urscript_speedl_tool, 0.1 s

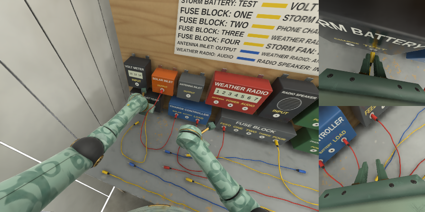R 193 561 292, 44 81 38, 65 0 -76, 23. L -67 599 520, 16 84 51, 95 1 -32, 12. Base. Head 0 47. Camera 1477, 0 73 68, 100 0 0

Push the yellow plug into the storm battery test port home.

speedl(in_tool([0.000, 0.000, 0.000, 0.00, 0.00, 0.00]), a=5) # right
rq_move(201) # right
speedl(in_tool([0.033, -0.005, 0.013, 0.00, 0.00, 0.00]), a=5) # left
rq_move(255) # left
set_base([0.000, 0.000, 0.00])
set_head([0.00, 0.00])
